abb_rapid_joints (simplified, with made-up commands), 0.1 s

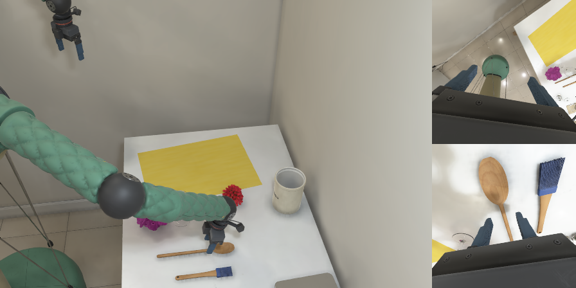R joints 3 88 -46 85 103 -58 33, 424 -821 48, -19 18 -97, -71 -71 0, 50. L joints 140 15 -128 125 -53 52 -101, 542 -44 537, 0 0 -100, 0 -100 0, 110. Torso joints 857. Camera -341 -1418 1446, 59 44 -67, 60 -80 1
T_ROB_R: MoveAbsJ [2.6,87.8,-46.0,84.5,102.9,-58.5,33.2], v10, fine, tool0;
T_ROB_R: g_MoveTo 50.5;
T_ROB_L: MoveAbsJ [140.4,15.3,-128.4,124.7,-53.0,51.6,-100.9], v10, fine, tool0;
T_ROB_L: g_MoveTo 110.0;
Set_torso [857.0];

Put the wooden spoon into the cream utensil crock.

T_ROB_R: MoveAbsJ [2.6,87.3,-46.0,84.2,102.2,-58.3,33.4], v60, fine, tool0;
